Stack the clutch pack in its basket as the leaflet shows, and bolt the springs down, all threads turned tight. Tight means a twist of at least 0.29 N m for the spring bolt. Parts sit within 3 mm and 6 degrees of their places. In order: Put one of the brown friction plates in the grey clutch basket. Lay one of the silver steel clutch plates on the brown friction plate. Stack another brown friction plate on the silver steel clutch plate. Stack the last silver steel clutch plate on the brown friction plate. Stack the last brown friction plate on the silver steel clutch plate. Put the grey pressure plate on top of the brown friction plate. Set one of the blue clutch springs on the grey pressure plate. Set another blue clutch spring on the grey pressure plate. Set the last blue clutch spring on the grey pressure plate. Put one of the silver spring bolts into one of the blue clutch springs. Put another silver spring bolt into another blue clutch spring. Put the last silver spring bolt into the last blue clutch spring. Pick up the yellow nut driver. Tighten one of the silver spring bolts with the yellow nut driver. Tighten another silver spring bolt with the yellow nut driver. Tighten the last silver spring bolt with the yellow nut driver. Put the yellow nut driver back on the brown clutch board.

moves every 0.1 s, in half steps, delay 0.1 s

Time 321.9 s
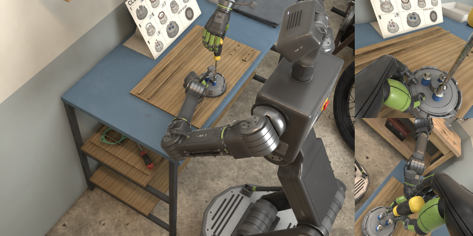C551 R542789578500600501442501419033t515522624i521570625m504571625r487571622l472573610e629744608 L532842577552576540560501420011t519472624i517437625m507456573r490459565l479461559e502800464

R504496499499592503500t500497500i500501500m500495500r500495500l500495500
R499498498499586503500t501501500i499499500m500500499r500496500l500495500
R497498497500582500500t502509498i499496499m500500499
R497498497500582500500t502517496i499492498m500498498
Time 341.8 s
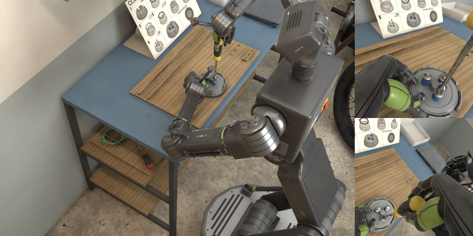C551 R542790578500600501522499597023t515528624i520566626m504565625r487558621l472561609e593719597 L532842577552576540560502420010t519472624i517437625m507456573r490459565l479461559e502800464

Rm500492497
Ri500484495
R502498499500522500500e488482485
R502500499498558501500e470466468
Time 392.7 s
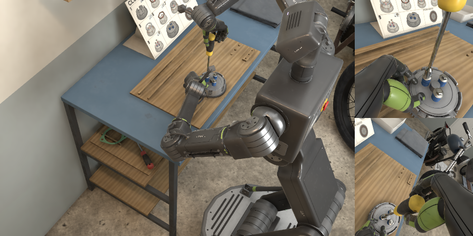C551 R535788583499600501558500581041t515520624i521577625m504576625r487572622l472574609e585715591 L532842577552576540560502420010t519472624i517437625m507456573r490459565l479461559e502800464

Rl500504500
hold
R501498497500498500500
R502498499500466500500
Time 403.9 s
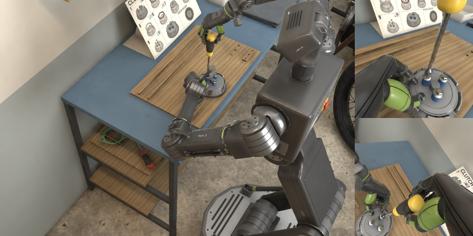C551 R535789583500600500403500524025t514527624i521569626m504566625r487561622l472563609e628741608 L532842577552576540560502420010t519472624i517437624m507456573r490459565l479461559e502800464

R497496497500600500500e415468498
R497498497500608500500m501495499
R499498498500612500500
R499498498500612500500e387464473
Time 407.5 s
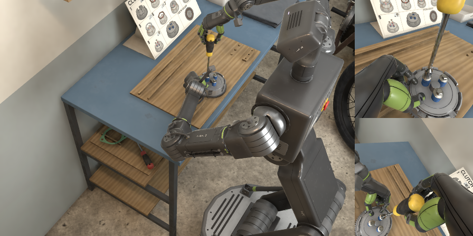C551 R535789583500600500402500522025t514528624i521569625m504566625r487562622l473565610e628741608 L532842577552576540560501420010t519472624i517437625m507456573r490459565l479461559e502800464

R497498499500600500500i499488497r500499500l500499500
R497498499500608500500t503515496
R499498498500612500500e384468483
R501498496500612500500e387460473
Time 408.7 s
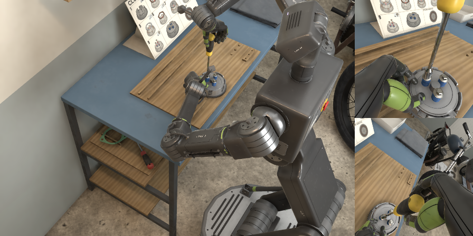C551 R535789583500600501557500582035t514522624i521574626m504571626r487567622l472569610e585714591 L532842577552576540560501420010t519472624i517437625m507456573r490459565l479461559e502800464

Rl500510499
R499500498
hold
hold
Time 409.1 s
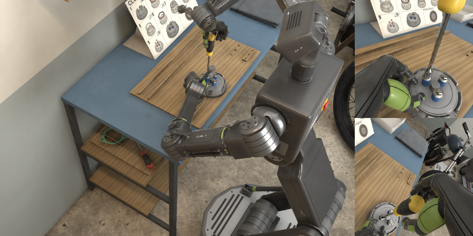C551 R535789583500600501558500582048t515516624i521579626m504579626r487578622l472581609e584715591 L532842577552576540560502420010t519472624i517437625m507456573r490459565l479461559e502800464

R502498499500472500500
R502498499500426500500
R502498499500398500500
R502498499502392499500e579500532
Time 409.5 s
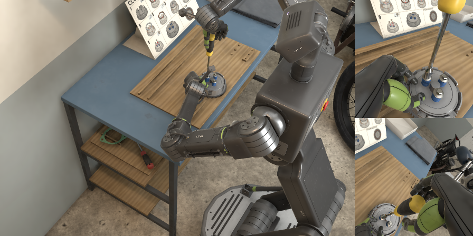C551 R535789583500600500525500597048t515515624i521579626m504579626r487578622l472581609e592714595 L532842577552576540560502420010t519472624i517437625m507456573r490459565l479461559e502800464

R502498499502390499500
R501496497500390500500
R499496498500392500500e610536536
R500498500502394499500
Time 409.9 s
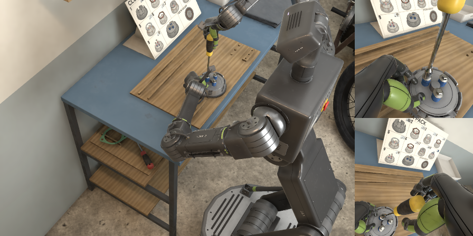C551 R535789583500600500455500589048t515515624i521579626m504579626r487578622l472581609e608717601 L532842577552576540560502420010t519472624i517437625m507456573r490459565l479461559e502800464

R500498500502400499500
R500498500500412500500e572542511
R499498498498418501500
R499498498498424501500
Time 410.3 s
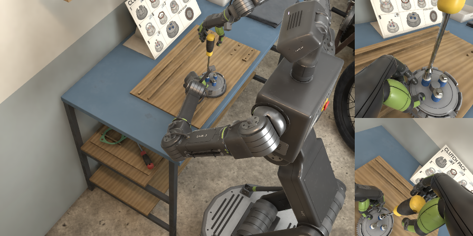C551 R535789583500600501404500528048t515515624i521579626m504579626r487578622l472581609e629728605 L532842577552576540560501420010t519472624i517437625m507456573r490459565l479461559e502800464

R500498500500426500500e520540508
R498498501500426500500e504548511
R500500500500422500500e487554513
R500498500500418500500e470552512
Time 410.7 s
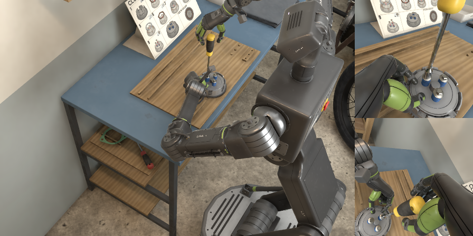C551 R535789583500600501404500473048t515515624i521579626m504579626r487578622l472581609e630737607 L532842577552576540560501420010t519472624i517437625m507456573r490459565l479461559e502800464

R499498498502414499500e455548511
R499500498502404499500
R499500498500414500500t500508500i500492500m500492500r500492500l500491500
R499498496500488500500t500512500i500487500m500488500r500487500l500486500
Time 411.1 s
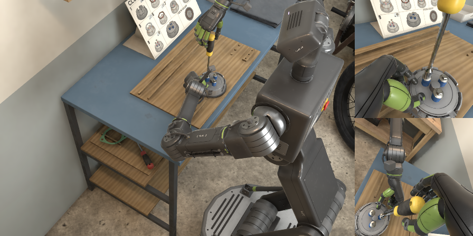C551 R535789583500600501441500419048t515516624i521578626m504579626r487578622l472581609e619745609 L532842577552576540560501420010t519472624i517437624m507456573r490459565l479461559e502800464

R501498497500566500500t500512500i500487500m500487500r500487499l500487500
R504496499501594502500t500510500i500493499m500494499r500494499l500495500
R503496497501590502500t501498500i500499499m500494499r500496500l500496500
R499498496499586503500t502505498i500494498m500498499r500495500l500495500
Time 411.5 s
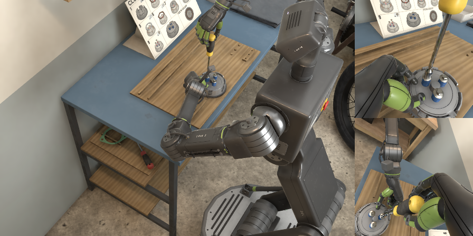C551 R535789583500600501414501450027t514525625i521568626m504567626r487565621l472567609e629744608 L532842577552576540560501420010t519472624i517437625m507456573r490459565l479461559e502800464

R497498497499584503500t502512497i499491498m501497499
R497496497499582503500t502520495i499489498m501498499e501482497
R499496496498584501500m500497499
R499498498500588500500i500488497m500495498l500499500
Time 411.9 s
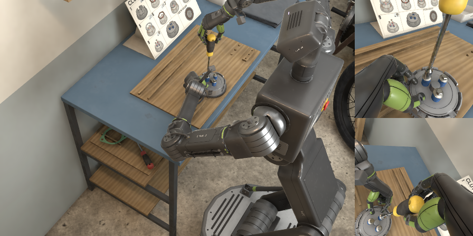C551 R535789583500600500400500509026t514526624i521567626m504566625r487560621l472562609e630741608 L532842577552576540560501420010t519472624i517437624m507456573r490459565l479461559e502800464

R499498498500592500500
R499498498500600500500
R499498498500610500500
R499498498500612500500
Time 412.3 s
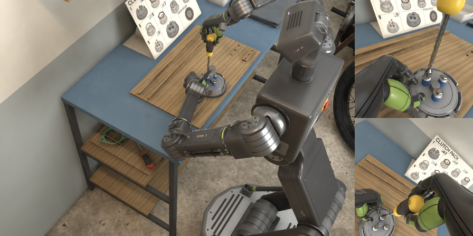C551 R535789583500600500431500572025t514526624i522567626m504566625r487560621l472562609e613737608 L532842577552576540560501420010t519472624i517437624m507456573r490459565l479461559e502800464

R499498496500612500500e387466473
R501498496499612498500e397438457
R501498497499610498500t502510497i499492498m500497499e411418444
R501498497499612498500t500502500i500499500m500499500e422416434
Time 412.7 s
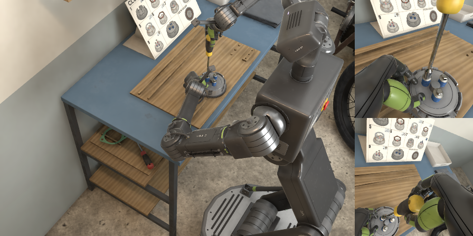C551 R535789583499600500506500600025t514526624i522567626m504565625r487560621l472562609e592725600 L532842577552576540560501420010t519472624i517437624m507456573r490459565l479461559e502800464

R501498497499596498500t500498500i500502500m500502500r500502500l500502500e441432440
R501498497499554498500t500497500i500504500m500504500r500504500l500504500
Rt501493500i500508500m500508500r500512500l500510500
Rt501489500i499511499m500511500r500516500l500515501
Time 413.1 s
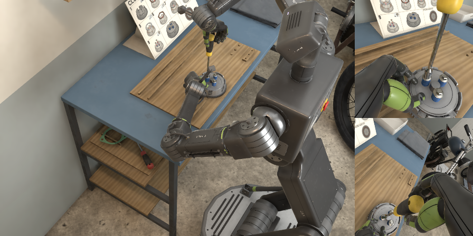C551 R535789583500600501557499582030t513524624i522570626m504568625r487562621l472564609e585716592 L532842577552576540560502420010t519472624i517437625m507456573r490459565l479461559e502800464

R502498499500500500500t501493500i499507499r500514500l500514500
hold
Rt501500500
R499498498500482500500i500499500
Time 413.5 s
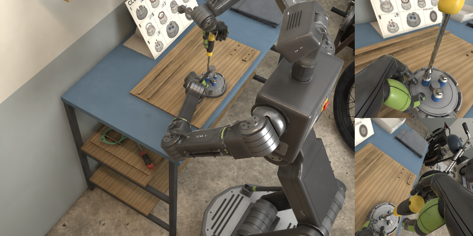C551 R535789583500600501558499582048t514515624i521579625m504578625r487579621l472580609e585717592 L532842577552576540560502420010t519472624i517437625m507456573r490459565l479461559e502800464

R500500500500440500500e531490510
R502498499500406500500
R504496499500392500500
R502498499500390500500e588510535
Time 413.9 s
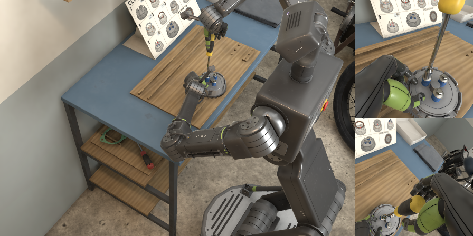C551 R535789583500600500511500599048t515515624i521578625m504578625r487579621l472580609e596716596 L532842577552576540560502420010t519472624i517437625m507456573r490459565l479461559e502800464

R500500500502390499500
R499498498502390499500
R501498497502392499500e610544530
R502498499500398500500
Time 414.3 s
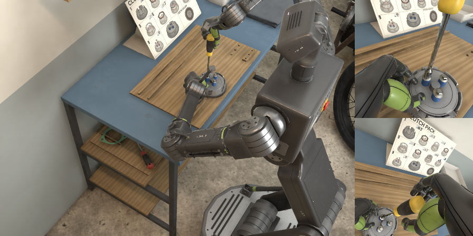C551 R535789583500600500435500576048t515515624i521578625m504578625r487579621l472580609e617722604 L532842577552576540560502420010t519472624i517437625m507456573r490459565l479461559e502800464

R500498500500408500500
R500498500500418500500e557530506
R499498498500422500500
R497498499500422500500
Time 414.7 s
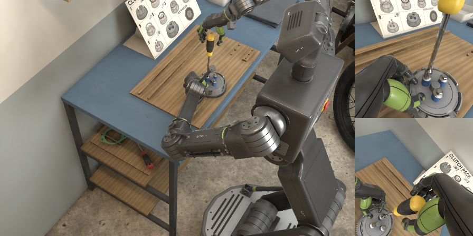C551 R535789583500600501402500519048t515515624i521578625m504578625r487579621l472580609e630729605 L532842577552576540560501420010t519472624i517437625m507456573r490459565l479461559e502800464

R498498501500422500500e506548511
R500498500500422500500e492556513
R502500499500418500500e477552512
R499498498500414500500e460550512
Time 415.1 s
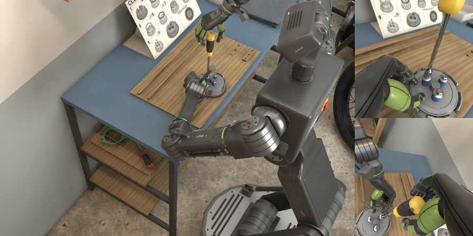C551 R535789583500600501408500461048t515515624i521578625m504578625r487579621l472580609e629739608 L532842577552576540560501420010t519472624i517437624m507456573r490459565l479461559e502800464

R499500498501406497500
R499500498502404499500t500505500i500495500m500495500r500495500l501494500
R499498496500472500500t500512500i500488500m500488500r500488500l501487500
R499498498500556500500t500512500i500488500m500488500r500488500l500487500
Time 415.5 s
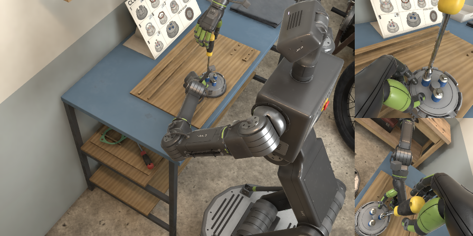C551 R535789583500600500448500414043t515518624i521575625m504576625r487576621l472577609e619744609 L532842577552576540560501420010t519472624i517438624m507456573r490459565l479461559e502800464

R504498499501592502500t500511500i500489500m500489500r500489500l500493500e562488496
R503496497499590503500t501501500i499500500m500502500r500497500
R501496497499586503500t502507497i499498498m500502499
R497498499501584502500t502513496i499495498m501501499
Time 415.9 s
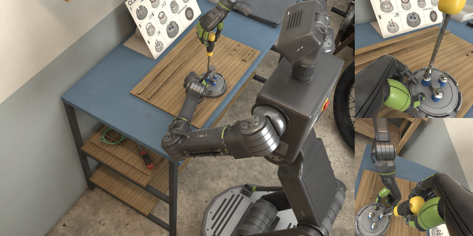C551 R535789583500600500408500461028t514525625i521568626m504567625r487565621l472567609e631742608 L532842577552576540560502420010t519472624i517437625m507456573r490459565l479461559e502800464

R497498497501584502500t501513496i500493498m501498499
R499496496498584501500t501513497i500489498m501494499r500497500l500498500
R499496496498586501500
R499496498501590502500l500498500
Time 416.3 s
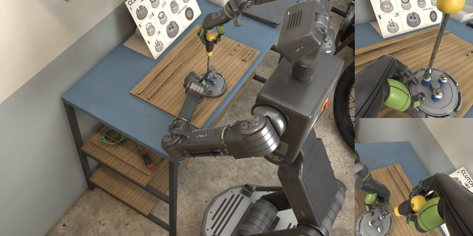C551 R535789583500600500401500515026t514527623i522569625m504569625r487565622l472567609e630741608 L532842577552576540560501420010t519472624i517437625m507456573r490459565l479461559e502800464

R499498498500600500500t502514496
R499498498500608500500e398466493
R497498497500612500500
R499498496500612500500e385464472
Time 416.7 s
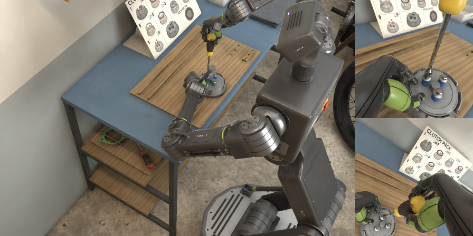C551 R535789583499600500444500583026t514527624i522568625m504567625r487563621l472565609e609734607 L532842577552576540560501420010t519472624i517437625m507456573r490459565l479461559e502800464

R501498497499612498500e395442458
R501498497499612498500t501510498i499493498m500497499e407420443
R501498497499612498500t500503500i500498500m500499500e420416434
R502498499499592498500t500499500i500501500m500501500r500501500l500501500
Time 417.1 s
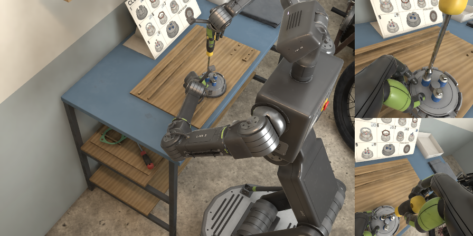C551 R535789583499600500523500597026t514526624i522568625m504567625r487563621l472565609e589720596 L532842577552576540560501420010t519472624i517437625m507456573r490459565l479461559e502800464

R502498499500512500500t500497500i500504500m500504500r500504500l500504500
R502498499499432498500t501495500i500506500m500506500r500507500l500507500e539496516
R504498499499396498500t501490500i499511500m500511500r500514500l500513500
R504498499502390499500t501492500i499507500m500508500l500511500e586506534
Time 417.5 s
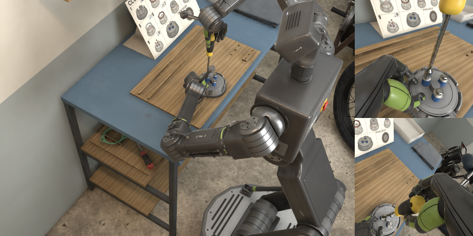C551 R535789583500600500526500597033t514523624i522572626m504571625r487567621l472568609e590718596 L532842577552576540559501420010t519472624i517437625m507456573r490459565l479461559e502800464

R502498499502388499500m500504500r500508500l500508500
R499498498500390500500e607530533
R499498498500392500500
R499498498500394500500
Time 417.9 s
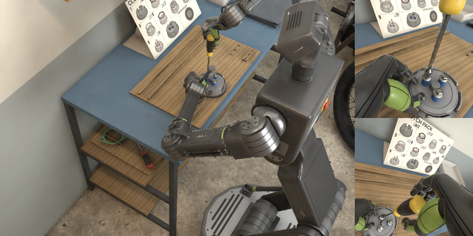C551 R535789583500600500438500578049t515515624i521579626m504579625r487578622l472580609e616724604 L532842577552576540560501420010t519472624i517437625m507456573r490459565l479461559e502800464

R500498500500404500500
R500498500500414500500e563532506
R500498500500420500500
R499498498500422500500
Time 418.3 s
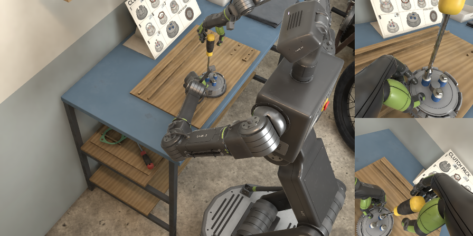C551 R535789583501600501402500520049t515515624i521579626m504579625r487579622l472580609e630732606 L532842577552576540560501420010t519472624i517437625m507456573r490459565l479461559e502800464

R497498499498424501500
R498498501498422501500e494536508
R500498500500418500500e479548512
R500500500502414499500e464552512
